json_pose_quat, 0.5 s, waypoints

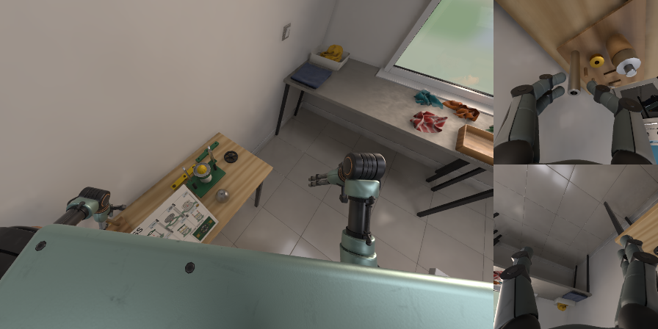R 436 -283 313, 27 -11 -96, 1 99 -11, 126, tips 0 -75 146, 12 74 147, -12 74 147. L 231 680 105, -17 39 -91, -92 -38 0, 32, tips 0 25 145, 12 -22 146, -12 -25 146. Base. Camera 121 10 892, 53 6 -85, 12 -99 0
{"right": {"position": [0.436, -0.283, 0.313], "rotation": [0.138, -0.002, 0.989, -0.058], "gripper": 0.126, "thumb": [0.000, -0.075, 0.146], "index": [0.012, 0.074, 0.147], "middle": [-0.012, 0.074, 0.147]}, "left": {"position": [0.231, 0.680, 0.105], "rotation": [0.119, -0.812, 0.542, 0.181], "gripper": 0.032, "thumb": [0.000, 0.025, 0.145], "index": [0.012, -0.022, 0.146], "middle": [-0.012, -0.025, 0.146]}, "base": [0.000, 0.000, 0.000]}

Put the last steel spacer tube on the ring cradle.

{"right": {"position": [0.437, -0.283, 0.313], "rotation": [0.140, -0.002, 0.988, -0.058]}, "left": {"position": [0.229, 0.684, 0.096], "rotation": [0.121, -0.812, 0.542, 0.181], "gripper": 0.017, "thumb": [0.000, 0.018, 0.145], "index": [0.012, -0.013, 0.146], "middle": [-0.012, -0.017, 0.146]}}
